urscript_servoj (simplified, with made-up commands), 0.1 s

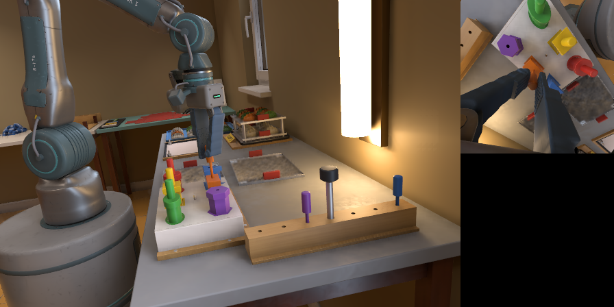R joints 32 2 123 -1 56 -52, 353 -206 156, -2 0 -100, -34 94 1, 14. Torso joints 106. Base. Camera 197 -886 336, 28 92 -26, 94 -32 -11
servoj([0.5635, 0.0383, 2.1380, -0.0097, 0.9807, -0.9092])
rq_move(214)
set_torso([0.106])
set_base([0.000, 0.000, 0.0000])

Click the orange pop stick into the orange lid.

servoj([0.5642, 0.0698, 2.1810, -0.0100, 0.9037, -0.9093])
rq_move(255)
